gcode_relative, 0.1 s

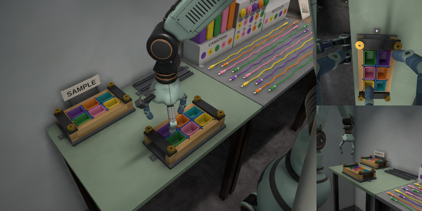R 313 186 959, 0 0 -100, 88 -48 0, 89, tips 0 -53 147, 46 26 146, -46 26 147. Base. Camera -93 534 1496, 59 -46 -67, -65 -76 -5

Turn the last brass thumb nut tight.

G91 G1 X2.3 Y-0.8 Z5.9 A0.1 B0.3 C6.6 S89.8
